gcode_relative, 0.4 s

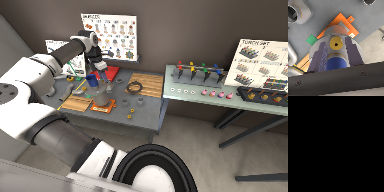R 675 359 222, -1 0 -100, -53 -85 0, 35. Base. Head 11 49. Camera 247 16 610, 65 13 -75, 20 -98 0

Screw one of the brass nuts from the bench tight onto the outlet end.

G91 G1 X-2.5 Y2.1 Z-8.4 A-0.1 B-0.1 C14.3 S0.0
